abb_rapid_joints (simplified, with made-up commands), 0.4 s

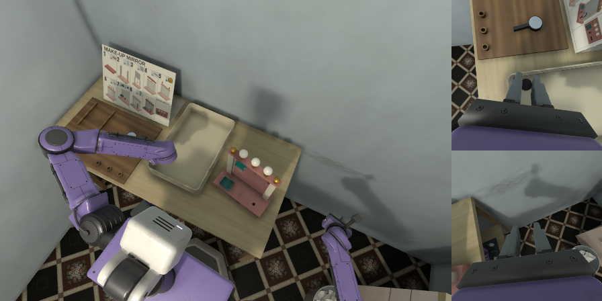R joints 84 89 81 115 -120 -51 -110, 553 -440 925, 70 -12 -71, -17 -98 -1, 30. L joints 128 66 36 130 32 113 101, 398 369 921, 9 53 -84, 97 -23 -4, 23. Torso joints 749. Base. Camera 123 -107 1935, 41 19 -89, 50 -87 4
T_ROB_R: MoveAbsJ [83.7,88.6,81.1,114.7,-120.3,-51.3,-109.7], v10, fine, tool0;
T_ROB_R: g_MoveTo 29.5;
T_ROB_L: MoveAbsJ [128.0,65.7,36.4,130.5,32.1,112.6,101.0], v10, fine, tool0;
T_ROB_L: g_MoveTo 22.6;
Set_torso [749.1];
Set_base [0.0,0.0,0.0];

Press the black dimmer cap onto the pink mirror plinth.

T_ROB_R: MoveAbsJ [83.7,88.7,81.1,114.7,-120.3,-51.2,-109.8], v10, fine, tool0;
T_ROB_L: MoveAbsJ [117.6,46.7,51.3,130.4,38.3,102.7,104.4], v400, fine, tool0;
T_ROB_L: g_MoveTo 0.2;
